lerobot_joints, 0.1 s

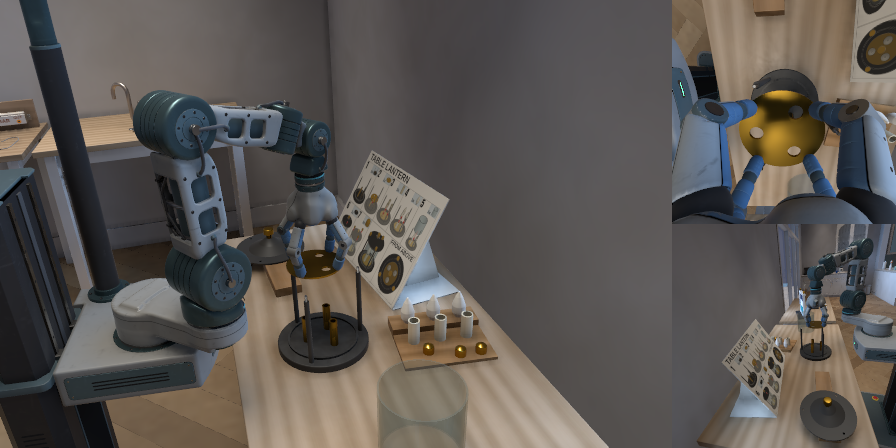R joints 36 -75 -11 126 -1 65 78, 395 67 216, 0 0 -100, 78 -62 0, 93, tips 0 -60 158, 56 0 157, 0 53 157, -56 0 158. Torso joints 592. Base. Camera 308 -974 785, 12 90 -43, 99 -15 -5
{"j1.pos": 36.0, "j2.pos": -75.0, "j3.pos": -10.9, "j4.pos": 126.2, "j5.pos": -0.6, "j6.pos": 64.6, "j7.pos": 78.1, "grip.pos": 58, "thumb_x.pos": 0.0, "thumb_y.pos": -59.7, "thumb_z.pos": 157.7, "index_x.pos": 56.3, "index_y.pos": 0.0, "index_z.pos": 157.4, "middle_x.pos": 0.0, "middle_y.pos": 52.5, "middle_z.pos": 157.4, "ring_x.pos": -55.8, "ring_y.pos": 0.0, "ring_z.pos": 157.7, "t1.pos": 591.7, "forward.pos": 0.0, "left.pos": 0.0, "turn_left.pos": 0.0}

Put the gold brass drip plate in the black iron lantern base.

{"j1.pos": 36.8, "j2.pos": -74.2, "j3.pos": -6.3, "j4.pos": 132.7, "j5.pos": 0.0, "j6.pos": 53.5, "j7.pos": 76.4, "grip.pos": 49, "thumb_x.pos": 0.0, "thumb_y.pos": -55.3, "thumb_z.pos": 157.6, "index_x.pos": 39.4, "index_y.pos": 0.0, "index_z.pos": 155.2, "middle_x.pos": 0.0, "middle_y.pos": 36.8, "middle_z.pos": 154.4, "ring_x.pos": -38.0, "ring_y.pos": 0.0, "ring_z.pos": 155.2, "t1.pos": 591.8, "forward.pos": 0.0, "left.pos": 0.0, "turn_left.pos": 0.0}
